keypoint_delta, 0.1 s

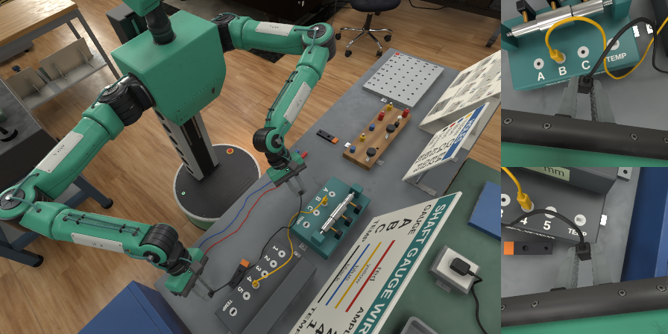R -205 781 129, 39 83 -39, -36 -25 -90, 17. L 69 785 427, 43 83 -35, -87 26 -42, 17. Base. Camera 1726, -10 82 56, 99 11 0

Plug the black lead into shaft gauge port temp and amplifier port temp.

R501507501512481475520492506 L491507486526482490495493480 B500500500
